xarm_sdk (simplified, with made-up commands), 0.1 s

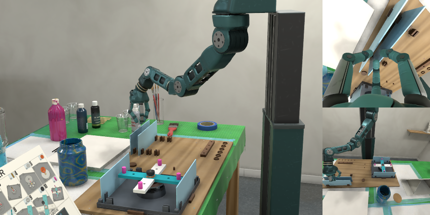R 471 -436 153, -1 1 -100, -97 24 1, 21, tips 0 -19 153, 16 9 153, -16 9 152. Base. Camera 232 1608 753, 6 -97 -25, -100 -6 -3
arm.set_servo_cartesian([470.8, -436.4, 153.2, 179.6, 0.2, -103.9])
arm.set_gripper_position(120)
arm.move_thumb(0.0, -18.5, 152.7)
arm.move_index(16.3, 9.4, 152.6)
arm.move_middle(-16.3, 9.4, 152.3)
base.move(0.0, 0.0, 0.0)

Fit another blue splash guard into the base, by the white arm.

arm.set_servo_cartesian([470.2, -445.6, 146.1, 180.0, 0.1, -105.4])
arm.set_gripper_position(119)
arm.move_index(16.5, 9.5, 153.2)
arm.move_middle(-16.4, 9.3, 151.9)
